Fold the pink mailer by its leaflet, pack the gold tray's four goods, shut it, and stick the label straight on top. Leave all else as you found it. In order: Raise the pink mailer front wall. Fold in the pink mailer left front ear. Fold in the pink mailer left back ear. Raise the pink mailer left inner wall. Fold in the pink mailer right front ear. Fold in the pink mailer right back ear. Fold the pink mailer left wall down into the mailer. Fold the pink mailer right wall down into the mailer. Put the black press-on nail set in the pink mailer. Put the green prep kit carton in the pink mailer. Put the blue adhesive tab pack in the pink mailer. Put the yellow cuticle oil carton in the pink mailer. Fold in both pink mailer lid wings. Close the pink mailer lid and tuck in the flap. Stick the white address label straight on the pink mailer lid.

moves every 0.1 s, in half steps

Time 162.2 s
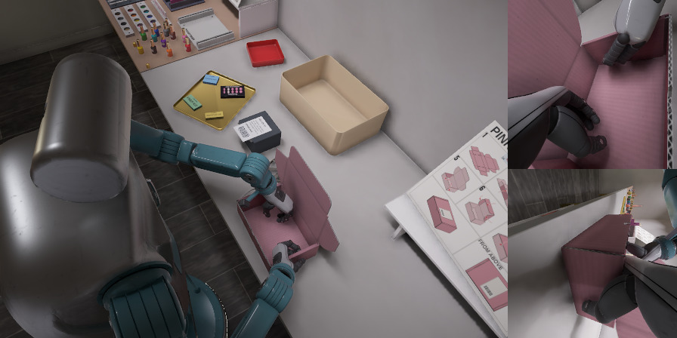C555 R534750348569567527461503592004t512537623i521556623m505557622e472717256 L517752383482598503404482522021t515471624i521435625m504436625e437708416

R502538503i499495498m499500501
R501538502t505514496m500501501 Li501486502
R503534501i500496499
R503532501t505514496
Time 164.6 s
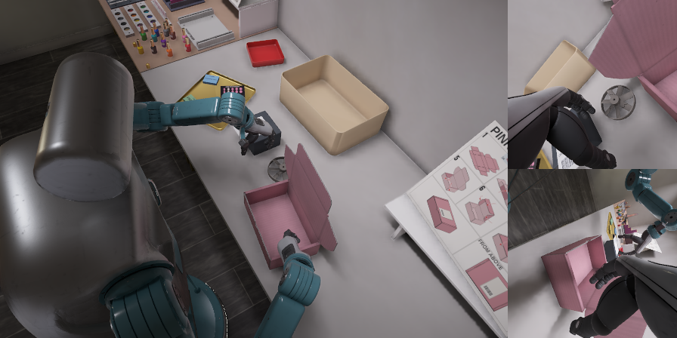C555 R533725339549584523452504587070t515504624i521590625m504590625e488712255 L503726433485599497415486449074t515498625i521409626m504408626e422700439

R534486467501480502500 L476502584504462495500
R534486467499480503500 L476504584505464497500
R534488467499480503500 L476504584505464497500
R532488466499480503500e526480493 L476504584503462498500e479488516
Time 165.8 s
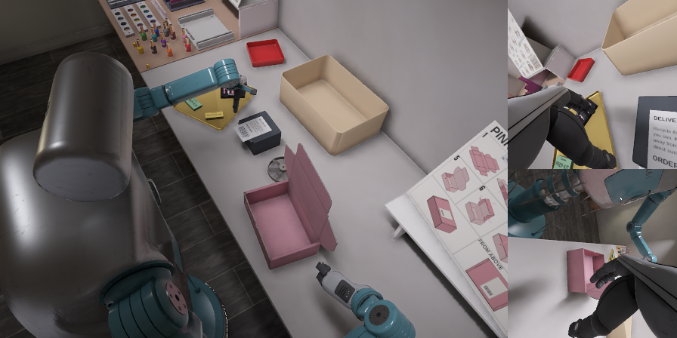C555 R554716318529586542418499558073t515503624i521591625m504590625e508696250 L487727488496600497482496402074t515498625i521409626m504408626e415695446

R533486468499482503500 L476502584504462495500
R531486469499482503500 L475502583505462497500
R525490475499484503500e528468501 L478502576505466497500
R519492480498488501500e523470496 L481502568503470498500
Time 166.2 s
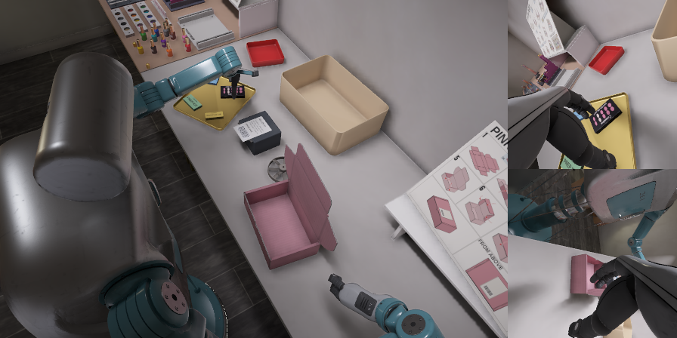C555 R560713312521587545411497546073t515503624i521591625m504590625e514689251 L482728505499600499509499400074t515498625i521409626m504408626e420691448

R512496489e512484498 L488500544502480499500
L495500516502492499500
hold
hold
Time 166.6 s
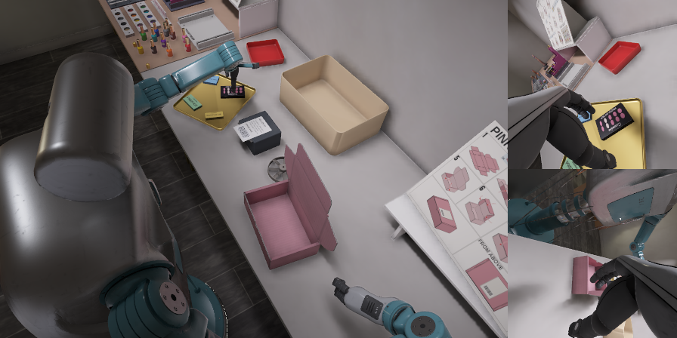C555 R562713311520587545410498544073t515503624i521591625m504590625e516687251 L480728511500600500518500402074t515498625i521409626m504408626e422689449

R500500500
hold
R499498498 L498500501
hold
R497500499
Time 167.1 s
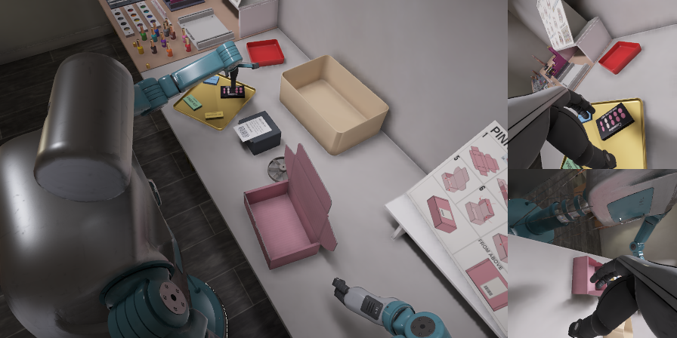C555 R561712310520587545410498544073t515503624i521591625m504590625e516687251 L480728511500600500518500402074t515498625i521409626m504408626e422689449

hold
R500500500
B500501500
B497508496
B493521488
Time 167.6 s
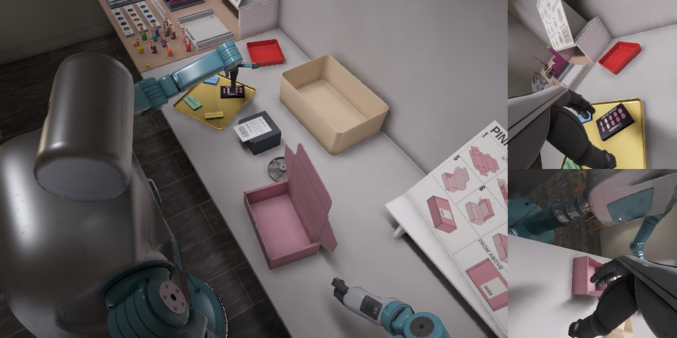C555 R561712310520587545410498544073t515503624i521591625m504590625e514687251 L480728511500600500518500402074t515498625i521409626m504408626e422689450

B489535480
R496496505500500500500 B487545476
B486548474
B486544475
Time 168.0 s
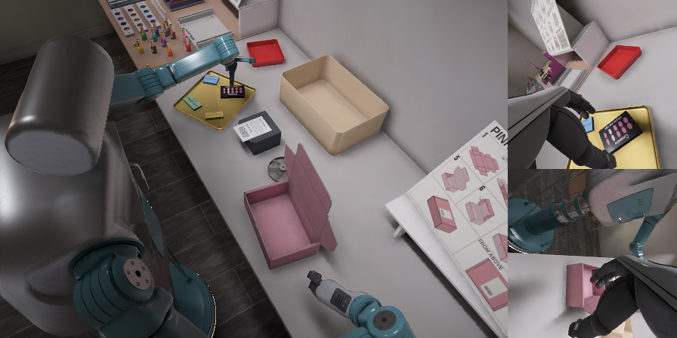C555 R545712314523587544414497551073t515503624i521591625m504590625e495687258 L479728521500600500511500401074t515498625i521409626m504408626e417689463

B489535480
R501502497 B494521488
hold
hold
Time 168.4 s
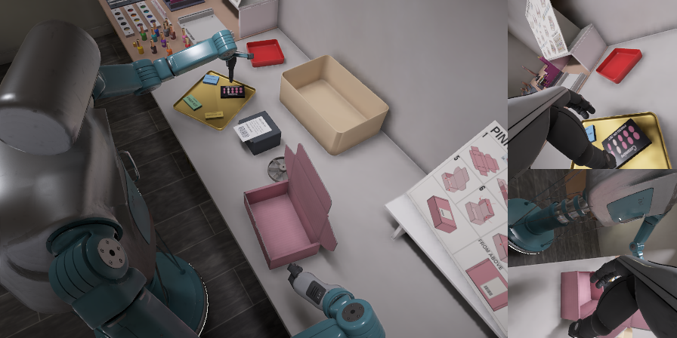C555 R536712317525587543416498554073t515503624i521591625m504590625e484687263 L479728526500600500507500400074t515498625i521409626m504408626e414689470

hold
hold
hold
hold
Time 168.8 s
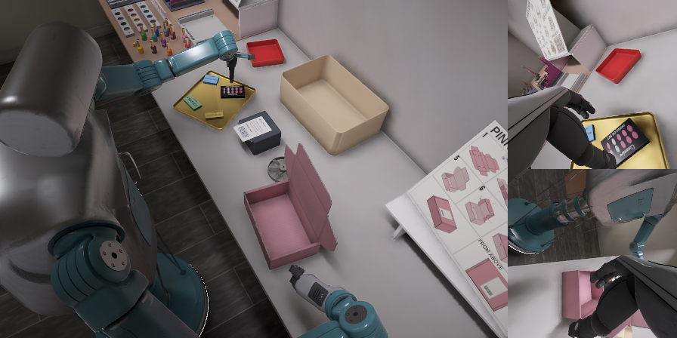C555 R537712316525587543416497554073t515503624i521591625m504590625e485687262 L480728525500600500507500400074t515498625i521409626m504408626e415689470

hold
hold
L499516503m500501500
L498534505500502500500t501498500
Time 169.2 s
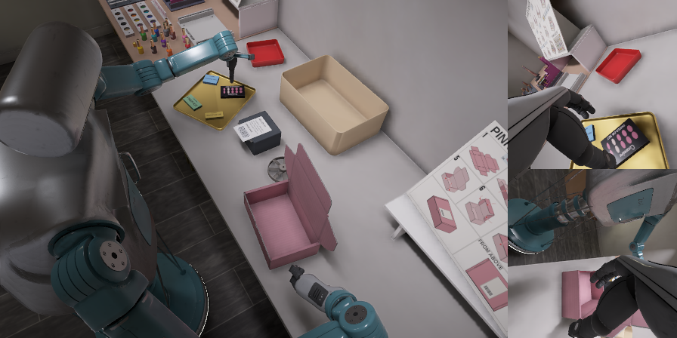C555 R537712316525587543416497554073t515503624i521591625m504590625e485687262 L480728525500600500507500400074t515498625i521409626m504408626e415690470

L498552505t501490500i499505500m500504499
L499562503t500499500i500499500m500501500
L500556500t500502500i500499500m500499500
L500540500m500498500
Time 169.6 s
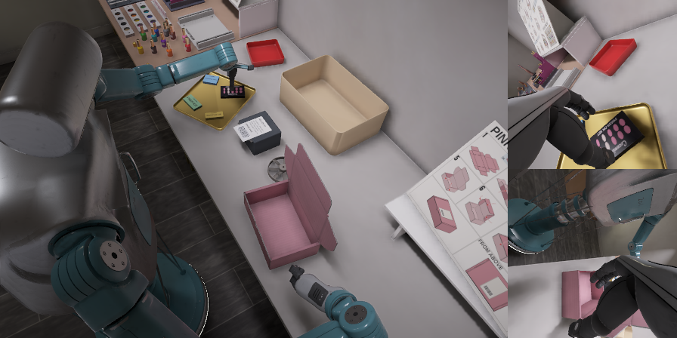C555 R537712317525587543416497554073t515503624i521591625m504590625e485687262 L479741526500600500506500400070t515494625i521410626m504410625e415692467

L500522500
hold
L500500500
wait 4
L500498500
